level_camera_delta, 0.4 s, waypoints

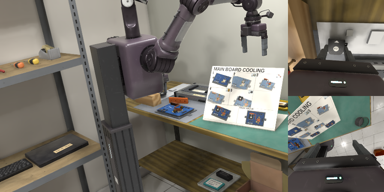R 440 327 1398, 0 100 0, 41 0 -91, 110. L 21 679 2095, 0 100 0, 80 0 60, 51. Base. Camera 717, -5 31 95, 99 15 0

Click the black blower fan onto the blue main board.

R500500500500500500500 L551449464500558500495 B500500500
